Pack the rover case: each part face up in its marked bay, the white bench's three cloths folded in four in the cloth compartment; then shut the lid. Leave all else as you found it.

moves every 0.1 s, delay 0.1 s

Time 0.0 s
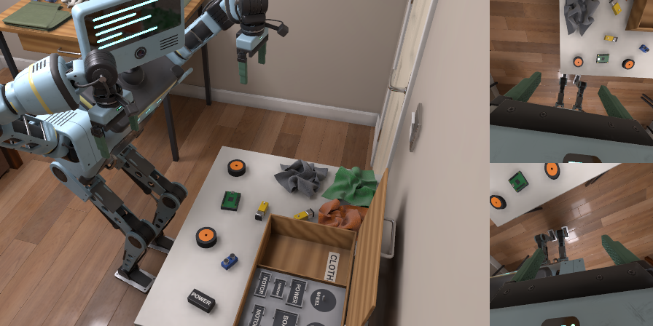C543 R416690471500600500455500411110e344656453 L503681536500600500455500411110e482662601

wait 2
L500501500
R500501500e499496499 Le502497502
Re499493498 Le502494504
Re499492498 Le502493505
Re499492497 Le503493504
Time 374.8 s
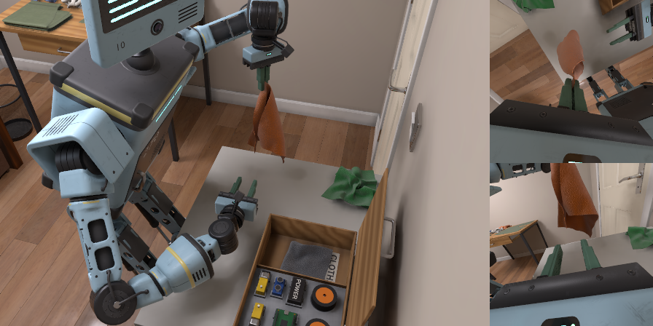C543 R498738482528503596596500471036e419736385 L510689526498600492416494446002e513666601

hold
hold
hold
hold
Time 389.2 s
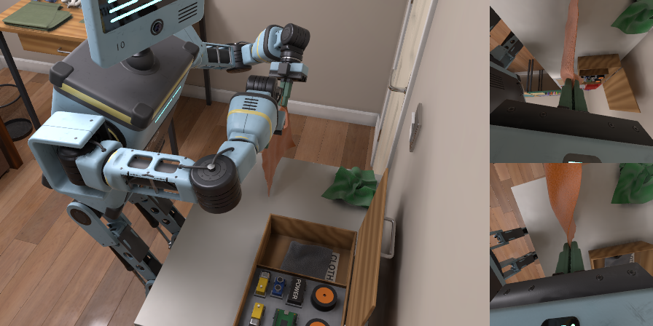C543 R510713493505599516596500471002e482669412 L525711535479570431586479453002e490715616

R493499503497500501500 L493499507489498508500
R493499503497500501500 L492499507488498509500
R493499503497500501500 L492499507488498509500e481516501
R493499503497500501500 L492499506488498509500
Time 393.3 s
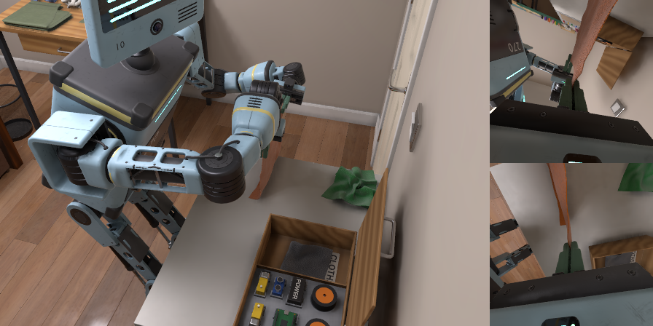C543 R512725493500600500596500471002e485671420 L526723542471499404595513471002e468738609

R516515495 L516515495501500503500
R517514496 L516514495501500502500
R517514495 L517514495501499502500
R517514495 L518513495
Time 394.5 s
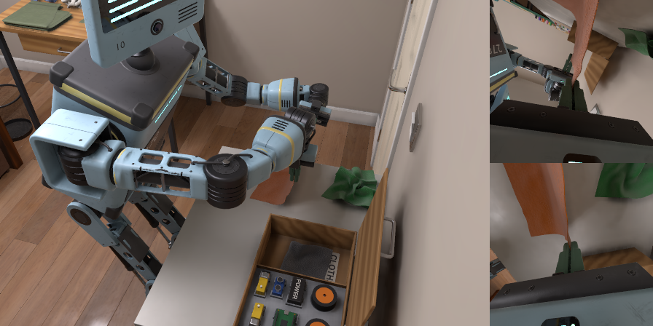C543 R534743486500600501596500471002e486681426 L549740536471499404594517472002e488736594

R507505498 L507505498
R503503499 L503503499
hold
hold
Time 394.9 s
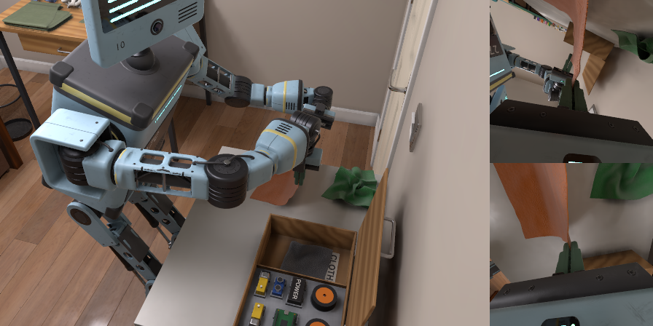C543 R536744485500600501596500471002e486682427 L551742535472500404594517472002e490735592

R500500500499500500500
hold
hold
hold
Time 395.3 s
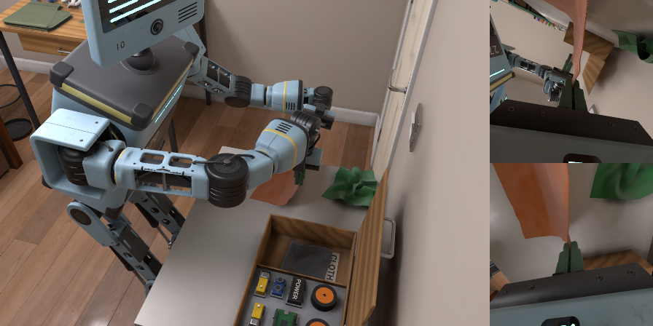C543 R536744485500600500596500471002e486682427 L551742535472500404594517472002e490735593

R499500500 L500501501500500498500
R497501501500500499500 L499501501499501496500
R495501502 L497501502498501492500
R493502502500500498500 L496502502497500489500
R492503503499500497500 L494503503496500487500
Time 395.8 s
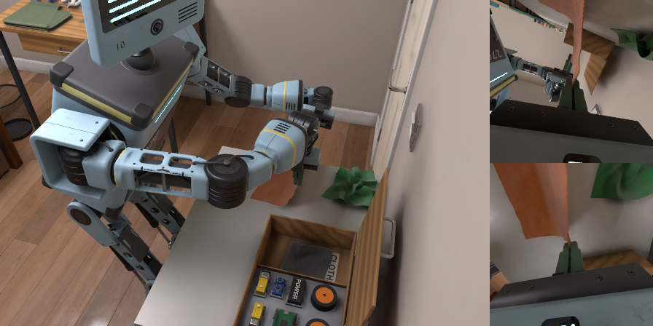C543 R535744486502600500596498471002e486682425 L550742535471500404595508471002e489736593

R491503504499500497500 L493503504496500486500
R489504504499500496500 L491505505496500486500
R487506505498500494500 L489506505496500486500
R485508506498500493500 L487508505496500486500
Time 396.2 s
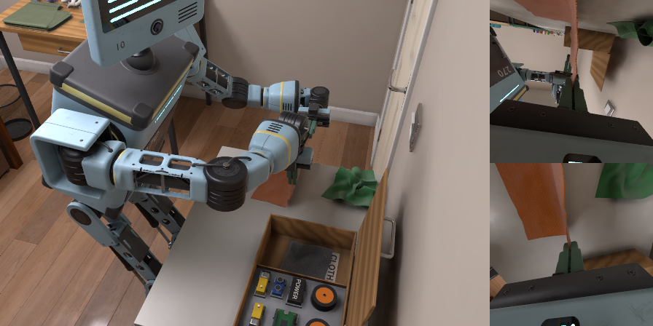C543 R531746488508600498595492471002e486682423 L546744537471500404595486471002e485739594

R484508506498500493500 L487508506496500486500
R484508506498500493500e500497499 L487509506496500486500
R485509506498500493500 L487509505496501486500
R486509505498500493500 L487509505496501486500
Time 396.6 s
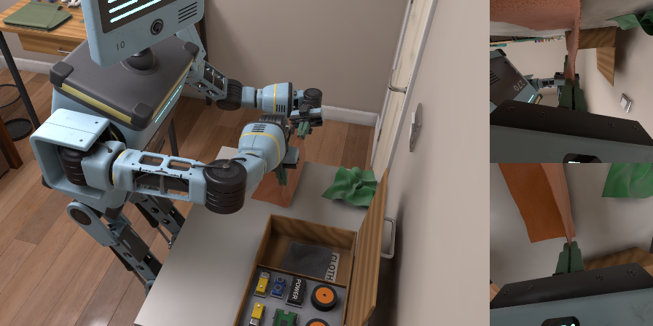C543 R524750491520598495594480472002e486681423 L541748540471500404589464473002e480741595

R487509505498500493500 L488510505496500486500
R488510505498500494500 L489511504496500486500
R488510504498500494500 L489511504496500486500
R488511504498500494500 L490511504496500486500e490502504
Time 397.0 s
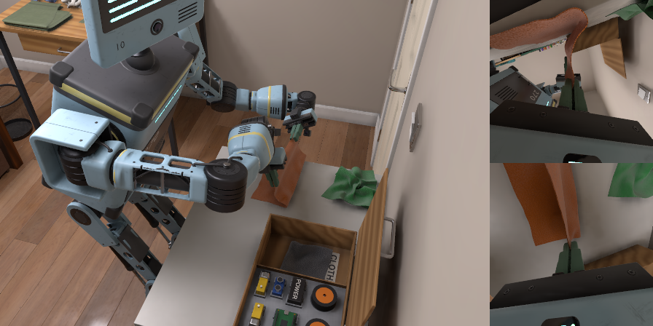C543 R518754493529595492591470472002e486683424 L535752542471500404579444475002e475744596

R488510504498500494500 L490511504496500486500e491499508
R488510504498500494500 L490511504496500486500e491500506
R489511504498500494500 L490512504496500486500e491503502
R490512503498500495500 L490513504496500486500
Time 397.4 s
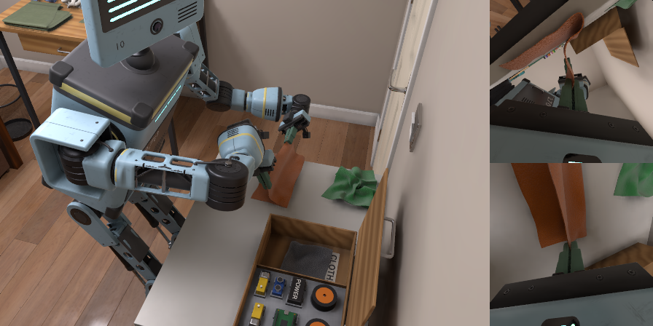C543 R513759495538592489588460473002e486685428 L531757543471500404565427480002e471744598

R490513502498500495500 L491513503496500487500
R491512502498500495500 L492512503496500487500e495501503
R492511502498500495500 L492512503497500488500e496498507
R494508502 L495509503498500491500e497498505
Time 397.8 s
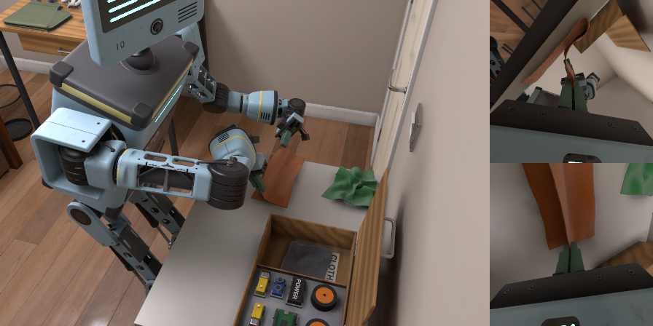C543 R509764496545588486584453474002e486689431 L527763545471500404549414485002e468745599

R496505501499500498500 L497505502499500494500
R498502500 L498503501499500497500
hold
hold
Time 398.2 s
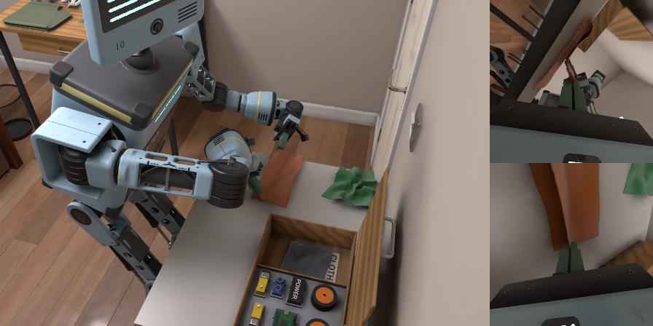C543 R508766496548587486583450475002e486690433 L525765545471500404542410487002e467745599

hold
hold
R500501500 L500501500500500498500
R500502500 L499502501499500496500
R499503500500500499500 L496503501498500494500
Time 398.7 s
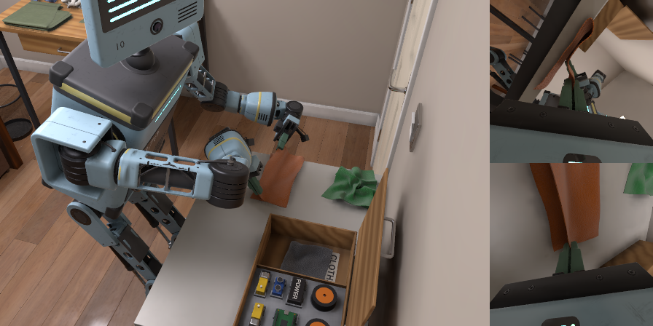C543 R508767496548587485583450475002e486690433 L525765545471500404539409488002e467745599

R498503500500500498500 L495504501497500492500
R497504500499500497500 L494505502497500490500
R498504500499500497500 L494505502497500488500
R498504501499500498500 L494505502497500488500
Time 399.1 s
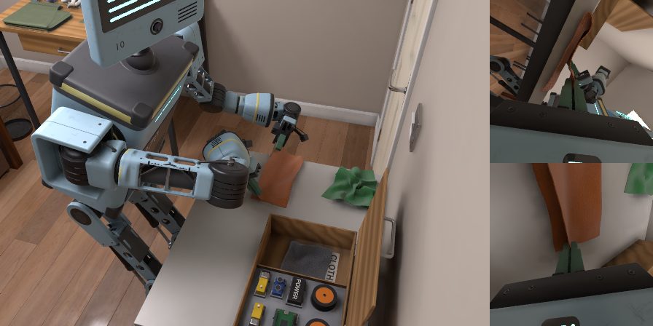C543 R507768496551585485581447475002e486692434 L523767546471500404525404492002e465746599

R497504501499500498500 L494505502497500489500
R497505500499500498500 L494505501497500489500e495500504
R498504500499500498500 L495505501497500490500e497497508
R499502501500500498500 L496504501498500493500e498497506
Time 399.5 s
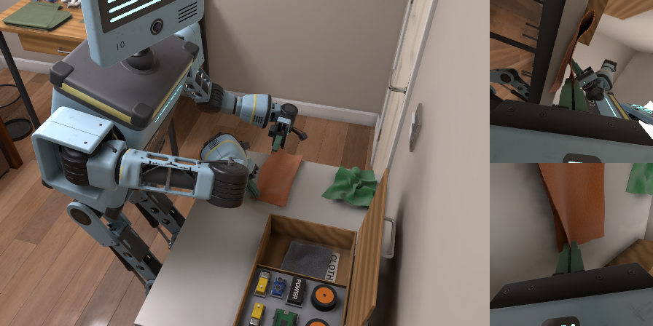C543 R506770497554583484579444476002e486693436 L520770547471500404509400497002e463746600

L498502501498500496500
R500501500500500499500 L499501501499500498500
hold
L500500500
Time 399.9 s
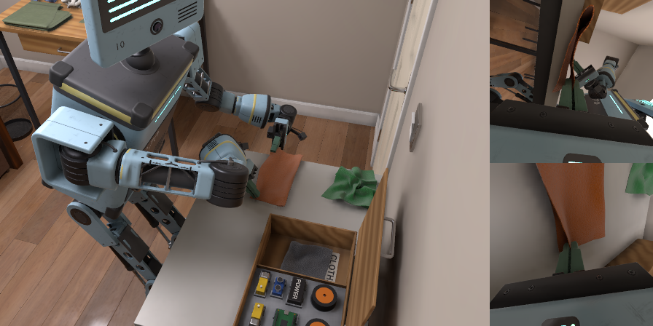C543 R506771497555582484578443476002e486694436 L519770547471500404505400498002e462746601

hold
hold
L500500500500500500510
L500499500
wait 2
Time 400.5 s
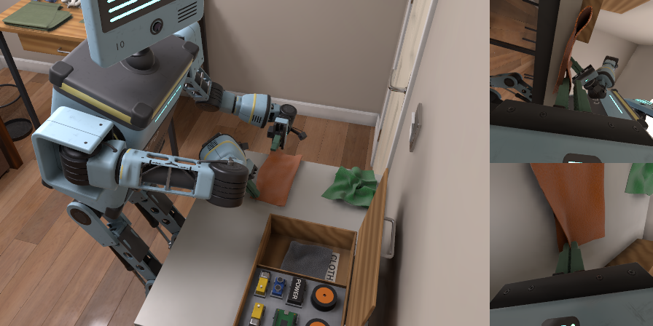C543 R506771497555582484578443476002e486694436 L519770547471500404505400499011e462746601

L500501501
L500500501
L501499502
L502499504500500499500
L503499507500500498504
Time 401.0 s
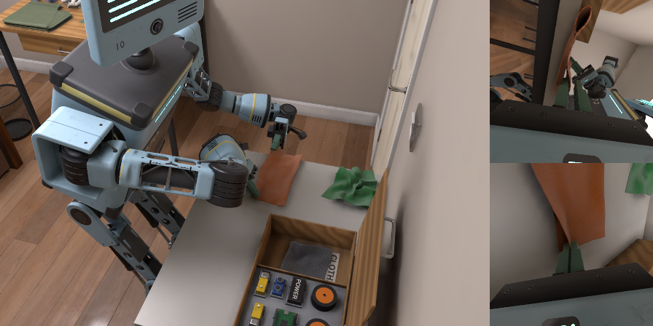C543 R506771497555582484578443476002e486694436 L520769548471500404505400499012e463746601

L503499510500500497500
L505501511499500497500
L507502512499500498500e510492507
L510503511500499498536e513491508
